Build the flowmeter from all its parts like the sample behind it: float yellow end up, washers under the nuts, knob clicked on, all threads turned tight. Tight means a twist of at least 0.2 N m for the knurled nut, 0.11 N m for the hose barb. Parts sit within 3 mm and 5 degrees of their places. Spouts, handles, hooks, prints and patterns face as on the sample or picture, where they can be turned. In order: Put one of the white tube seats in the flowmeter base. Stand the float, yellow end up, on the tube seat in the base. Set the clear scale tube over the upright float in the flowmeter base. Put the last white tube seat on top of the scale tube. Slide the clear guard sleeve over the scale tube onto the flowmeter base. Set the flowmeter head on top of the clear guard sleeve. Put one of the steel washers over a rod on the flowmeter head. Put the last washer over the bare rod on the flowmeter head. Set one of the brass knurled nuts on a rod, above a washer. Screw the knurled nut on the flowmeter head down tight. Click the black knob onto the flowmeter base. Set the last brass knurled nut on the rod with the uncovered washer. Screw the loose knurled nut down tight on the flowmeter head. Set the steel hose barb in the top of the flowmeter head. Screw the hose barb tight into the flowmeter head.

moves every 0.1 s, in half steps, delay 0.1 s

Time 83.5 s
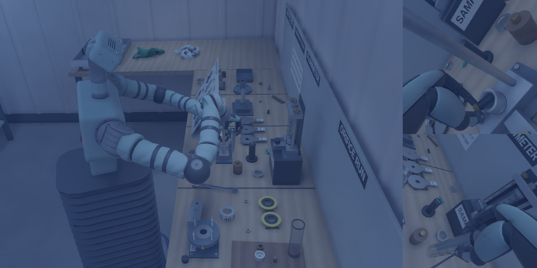C535 R523726570500600500589500547017t512524604i520553605m505554605e487708491 L516773626501599514400500507004t513474604i513451605m505463560e436731671

Li501504499m500500499
hold
L498498500502500500500
L496496497506500501500
L497494495510500500500
L497494495516500499500e514490488
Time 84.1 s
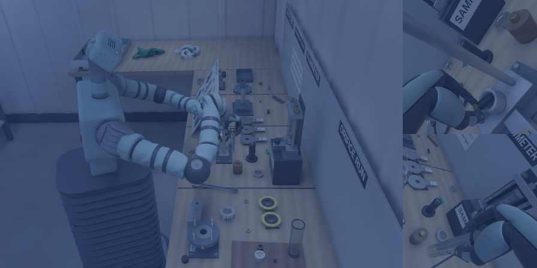C535 R523726570500600500589500547017t513524604i520553605m505554605e487708491 L516773626501599517400500507004t513474604i514451606m506463559e436731670

L497494495519500497500
L497492495512500498500
L497492495
L499492496
L499492496496500499500
